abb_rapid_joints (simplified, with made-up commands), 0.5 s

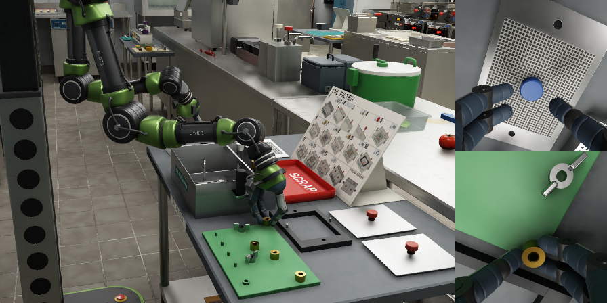R joints 32 8 89 -19 -61 -149, 485 -515 30, 0 0 -100, -51 86 0, 11, tips 0 -15 145, 12 15 147, -12 12 147. L joints -28 -11 115 -30 -77 -132, 422 101 62, 0 0 -100, 94 35 0, 35, tips 0 26 145, 12 -26 146, -12 -25 146. Torso joints 724. Base. Camera -6 -1649 650, 30 90 -33, 95 -31 2
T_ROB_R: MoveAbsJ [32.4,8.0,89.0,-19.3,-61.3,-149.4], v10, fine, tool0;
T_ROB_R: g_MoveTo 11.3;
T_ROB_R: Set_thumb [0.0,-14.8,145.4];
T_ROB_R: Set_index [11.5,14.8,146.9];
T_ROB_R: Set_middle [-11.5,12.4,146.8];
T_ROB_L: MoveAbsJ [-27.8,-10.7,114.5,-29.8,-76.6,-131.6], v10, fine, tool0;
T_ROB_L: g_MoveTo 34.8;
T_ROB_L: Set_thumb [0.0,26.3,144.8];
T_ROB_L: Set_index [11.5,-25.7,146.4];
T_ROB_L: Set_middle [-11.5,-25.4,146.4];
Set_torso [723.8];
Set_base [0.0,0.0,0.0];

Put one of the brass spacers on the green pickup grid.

T_ROB_R: MoveAbsJ [29.8,8.8,108.7,-18.0,-81.6,-154.9], v300, fine, tool0;
T_ROB_R: g_MoveTo 0.0;
T_ROB_R: Set_thumb [0.0,-4.7,141.2];
T_ROB_R: Set_index [11.5,4.8,142.9];
T_ROB_R: Set_middle [-11.5,4.4,143.8];
T_ROB_L: g_MoveTo 34.9;
T_ROB_L: Set_thumb [0.0,26.2,144.9];
T_ROB_L: Set_index [11.5,-25.7,146.5];
T_ROB_L: Set_middle [-11.5,-26.0,146.3];
